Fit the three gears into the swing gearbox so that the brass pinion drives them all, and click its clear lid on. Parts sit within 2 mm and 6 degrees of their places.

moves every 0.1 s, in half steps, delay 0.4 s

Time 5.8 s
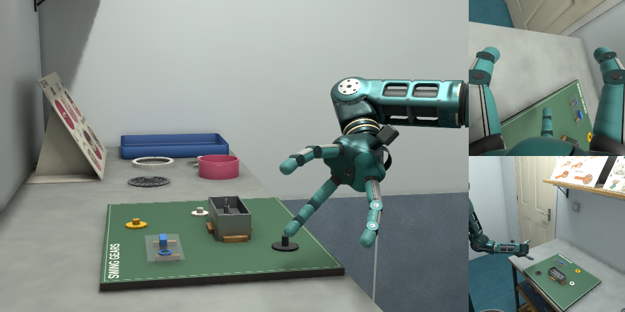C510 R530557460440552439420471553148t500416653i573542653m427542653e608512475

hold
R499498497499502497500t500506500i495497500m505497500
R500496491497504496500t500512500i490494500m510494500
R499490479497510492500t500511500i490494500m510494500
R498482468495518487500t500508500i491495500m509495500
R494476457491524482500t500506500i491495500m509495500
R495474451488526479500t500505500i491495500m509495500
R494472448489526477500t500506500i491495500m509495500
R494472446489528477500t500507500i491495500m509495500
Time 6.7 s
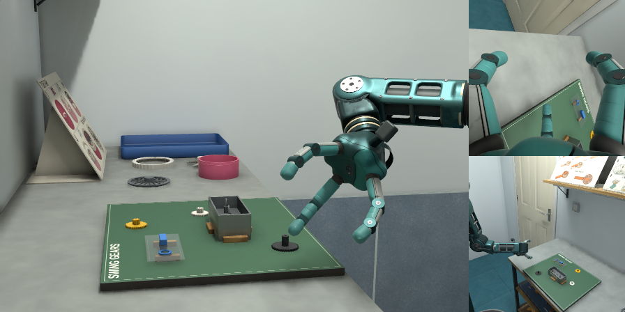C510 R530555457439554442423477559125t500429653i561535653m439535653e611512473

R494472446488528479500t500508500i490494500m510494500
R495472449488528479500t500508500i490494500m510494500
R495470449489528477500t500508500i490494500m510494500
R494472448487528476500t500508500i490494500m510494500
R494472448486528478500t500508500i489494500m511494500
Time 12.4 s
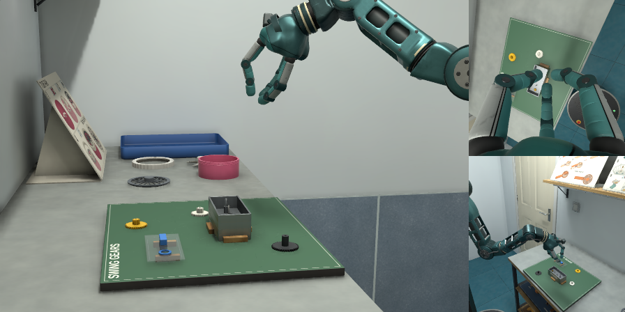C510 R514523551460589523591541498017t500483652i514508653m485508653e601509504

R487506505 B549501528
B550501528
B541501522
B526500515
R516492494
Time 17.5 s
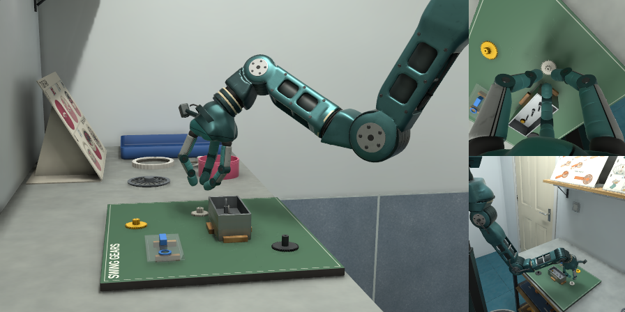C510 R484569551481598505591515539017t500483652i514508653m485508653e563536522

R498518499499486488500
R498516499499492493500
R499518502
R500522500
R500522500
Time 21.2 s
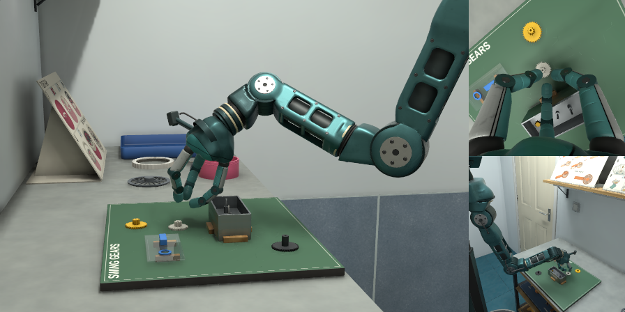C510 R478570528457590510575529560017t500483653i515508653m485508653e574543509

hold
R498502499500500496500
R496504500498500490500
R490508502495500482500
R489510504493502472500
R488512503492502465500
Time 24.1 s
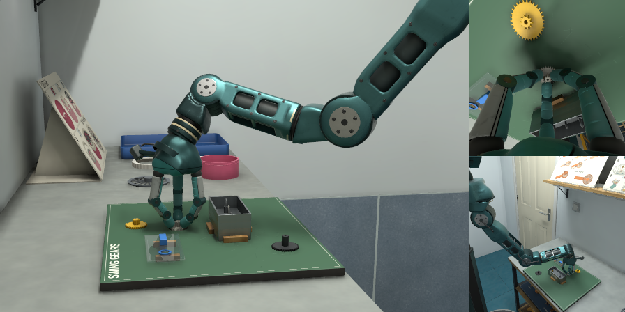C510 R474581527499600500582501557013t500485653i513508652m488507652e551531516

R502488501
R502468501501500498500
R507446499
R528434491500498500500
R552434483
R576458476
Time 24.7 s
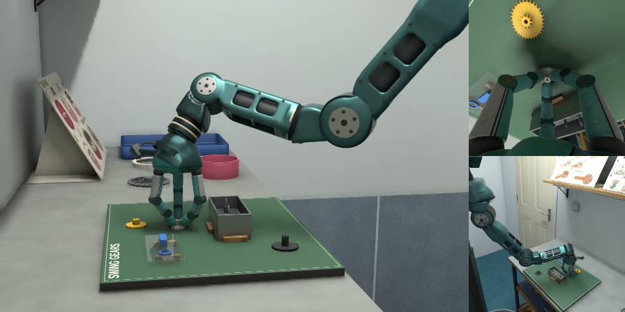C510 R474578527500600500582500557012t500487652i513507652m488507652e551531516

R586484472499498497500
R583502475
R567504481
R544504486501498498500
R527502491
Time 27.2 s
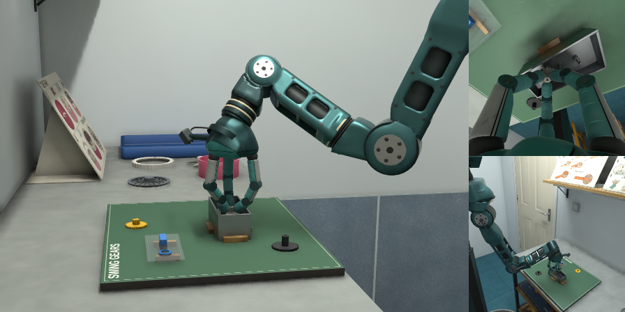C510 R499572520499600500578501563012t500487652i513507652m488507652e570542510

hold
R501504503t500505497i494498497m508497496
R499506502t500510495i488495494m513493493
R500508500t500515492i483492490m519490488
R500508500i484492491m519490488
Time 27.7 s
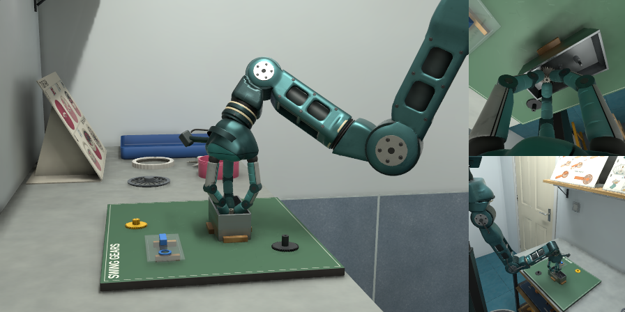C510 R499572520499600500578501563011t500486653i512507652m488507652e570542510

R500508500t500505497i491495494m510494494
R500510500t500501500i496498498m505497498
Rt500499500i498499499m502499499
hold
Rm503498498
Rt500501500i496498498m504498498
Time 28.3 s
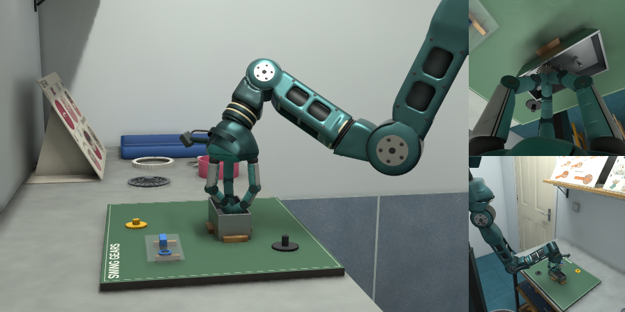C510 R499573520498600500578501563000t500493649i508505649m492505650e570542510

R498500499t500502500i495497498m505497498
Rt500503499i494497497m506496497
Rt500504498i493496496m507496496
Rt500505497i492495495m508495495
R500500500i491495494m509495494
Rt500506497i490494494m511494494
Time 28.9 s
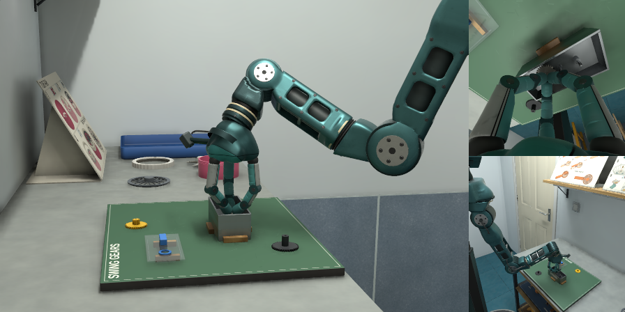C510 R500573520499600500578501563001t500492650i508505650m492505650e570542510

Rt500507496i489494493m511493493
Rt500508496i488493492m512493492
Rt500509495i487493491m513492491
Rt500507496i489494493m511494493
Rt500500499i496498498m504498498
Rt500493502i504502502m496502502
Rt500491503i507504503m493504503
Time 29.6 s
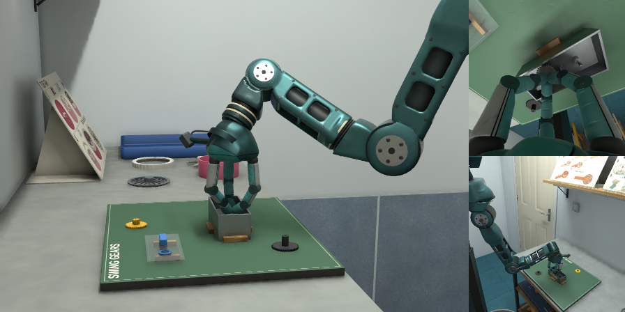C510 R500573520499600500578501563001t500492650i508505650m492505650e570542510

Ri507504503m492505503
Ri506504502
R499498502i506504502
R499490502i507504502
R494472504m496502501
R482448505501502503500i505503502m499501500
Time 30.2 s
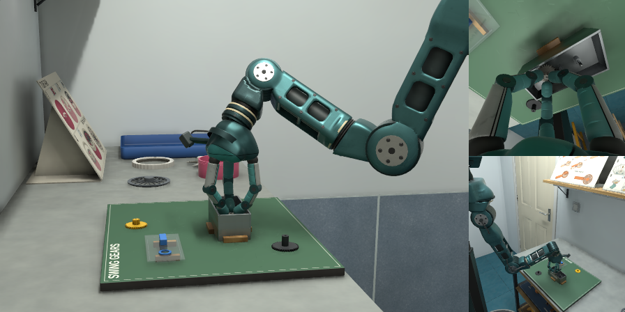C510 R499573520499600500578501563011t500484652i510506651m488507652e570542510

R461450508501508512500i500500501m501500500
R441470512500518522500i498499500
R429494515501522531500i497498499
R422506516502522534500
R416516518502522534500
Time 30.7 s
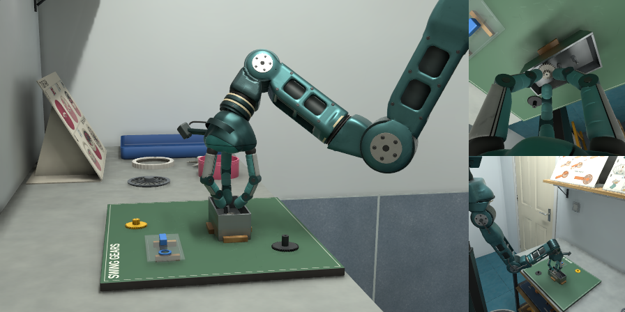C510 R497565521497600500578502562021t500483653i518510653m484509653e566540512

R408524521501522531500
R406530520501522531500
R411534520501520529500
R431530516502516523500
R453520511501510516500
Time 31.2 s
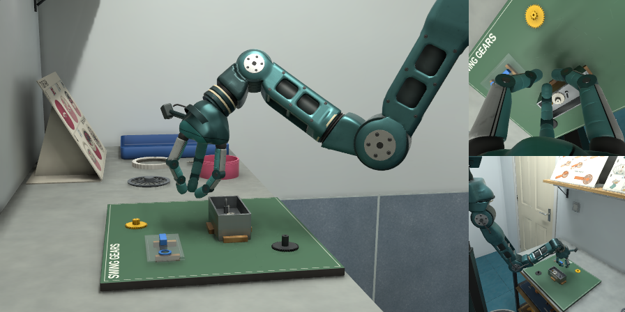C510 R479565524474597503585521548018t500483653i515509653m485509653e565540511

R476510504502506510500
R490504502
hold
hold
R500502500
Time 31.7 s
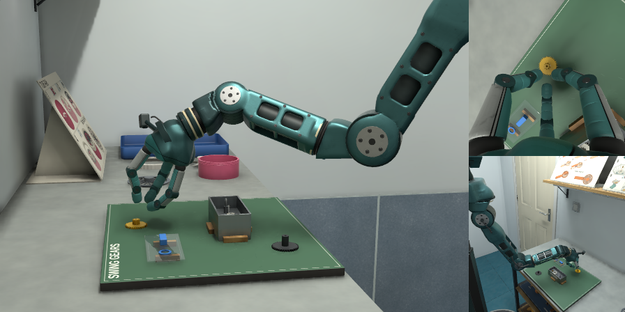C510 R459571529456589509585538535018t500483653i515509653m485509653e561538511

R498502499499500497500
R497504501498498490500
R493504501496498480500
R490508502495498473500
R486510502494498466500
R485510504493498463500
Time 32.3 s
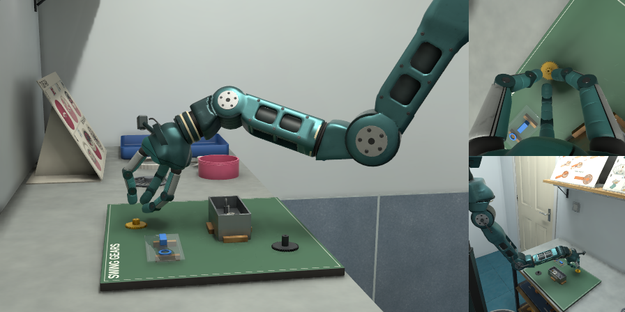C510 R457572529456589509586539534018t500483653i515509653m485509653e560537511

R486508502493498463500
R488510501493498463500
R490510502494498471500
R495508502496498480500
R497514501498500490500
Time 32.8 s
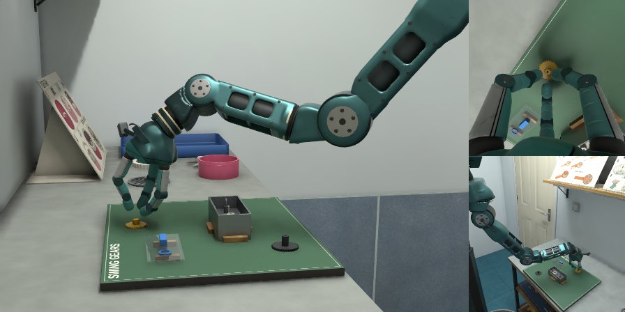C510 R455575530481598504592517534018t500483653i515509653m485509653e544526515

R500520500
R500524500
R500522500
hold
hold
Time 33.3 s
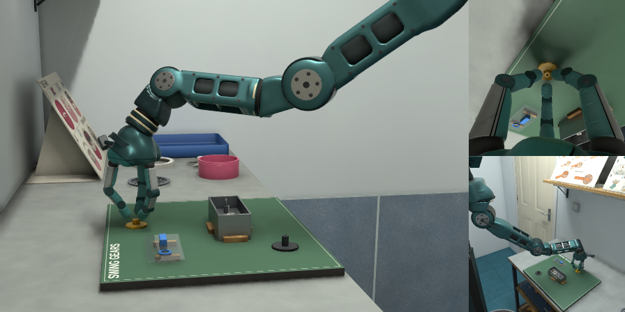C510 R454578530500600500594500535018t500483653i515509653m485509653e534515518

hold
Rt500505500i496498500m504498500
hold
Rt500505500i496498500m504497500
Rt500501499i498499499m501499499
R503510499t500502498i497498498m503498498
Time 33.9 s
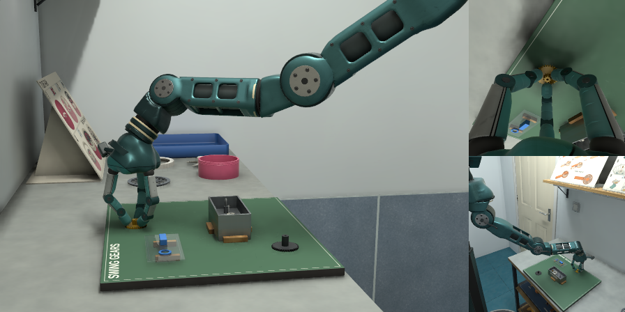C510 R454581530500600500594500535017t500483653i515508652m485508652e533514518

hold
hold
hold
R503500499
R503490499
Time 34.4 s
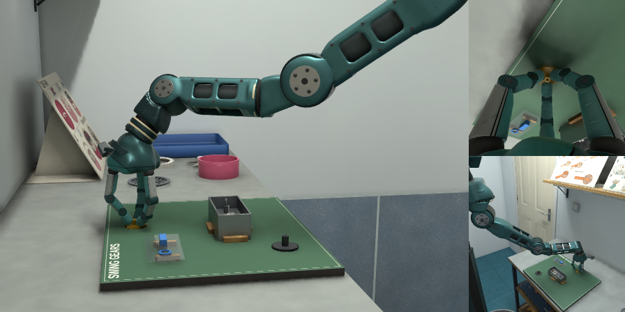C510 R454581530499600500594501535011t500486652i512507652m488507652e533514518

R503470499
R507452499
R525438499
R546434497500502500500
R571448496500510500500
R591470495501518498500
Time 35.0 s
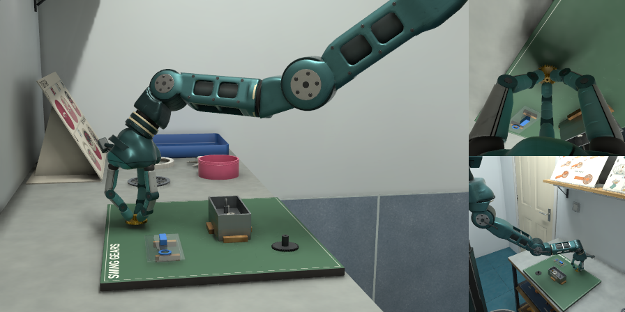C510 R454577530500600500594500535011t500486652i513507652m488507652e534515518

R604490492499520497500
R605498493499518497500
R603502493499516497500
R594502494499514497500
R578504495499512497500
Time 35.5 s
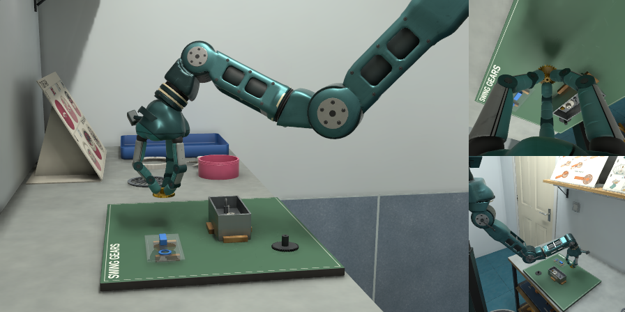C510 R473564528499600500597501526011t500486652i513507652m488507652e549530515

R562504496501510498500
R541502497501508498500
R525500499
R512500499
R504502500
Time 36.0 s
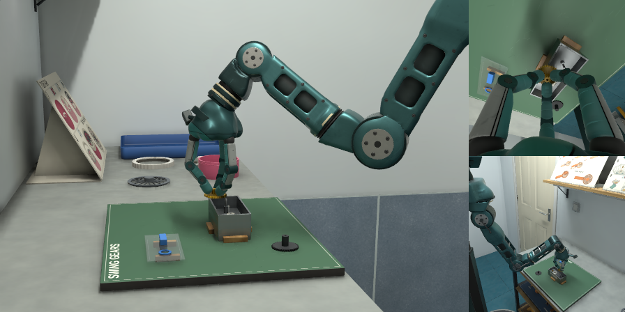C510 R495565527499600500599501514011t500486652i513507652m488507652e567541510

hold
R500500500
hold
R498502499
R498508499500498500500
R500510500500496500500
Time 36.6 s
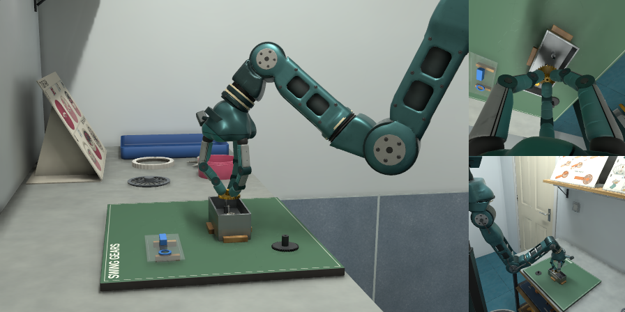C510 R499565527500600500599500512011t500486652i513507652m488507652e569542510

R500510500500496500500
R500510500500496500500
R500512500
R500512500
R500512500
R500510500
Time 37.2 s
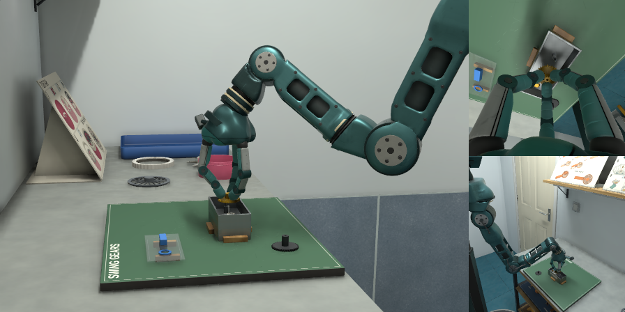C510 R498567526500600500599500515011t500486652i513507652m488507652e570542510

R500510500
R500512500
R500512500
R500510500
R500508500
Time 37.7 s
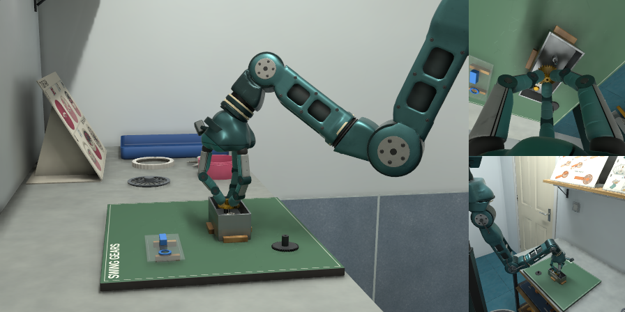C510 R498570526500600500599500515011t500486652i513507652m488507652e571542509

hold
hold
R500500500
hold
Rt500503499i496496498m504497498
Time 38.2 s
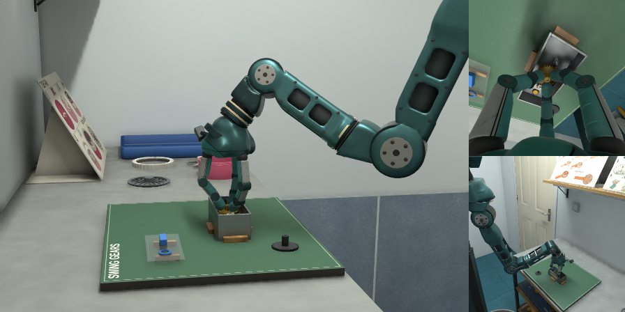C510 R498572526500600500599500515011t500486652i513507652m488507652e572543509

Rt500508497i490493495m510494495
R500502500t500513494i484489490m516490490
Rt500515492i482488488m518489488
R500504500t500512494i485490490m516490490
Rt500506497i489494493m512493493
Rt500507496i488493492m513493492
Rt500508496i487492492m514492492
